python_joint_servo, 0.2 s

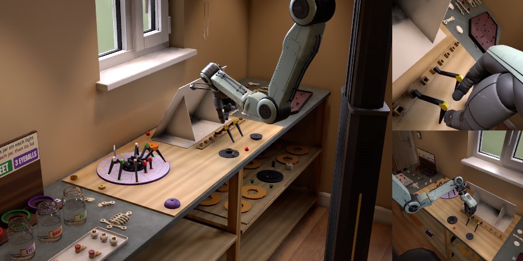R joints 43 14 93 -37 -96 56, 369 -431 121, -14 5 -99, -33 -94 0, 9, tips 20 36 149, 21 76 150, 8 52 90, -13 48 80. Torso joints 723. Base. Camera 281 1857 979, 9 -92 -37, -100 -10 1
arm.servo_j([0.750, 0.236, 1.622, -0.645, -1.667, 0.978])
arm.gripper.move(0.009)
arm.move_thumb(0.020, 0.036, 0.149)
arm.move_index(0.021, 0.076, 0.150)
arm.move_middle(0.008, 0.052, 0.090)
arm.move_ring(-0.013, 0.048, 0.080)
torso.move(0.723)
base.move(0.000, 0.000, 0.000)

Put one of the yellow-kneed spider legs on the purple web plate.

arm.servo_j([0.773, 0.262, 1.576, -0.655, -1.684, 1.054])
arm.move_index(0.021, 0.075, 0.150)
arm.move_middle(0.008, 0.052, 0.089)
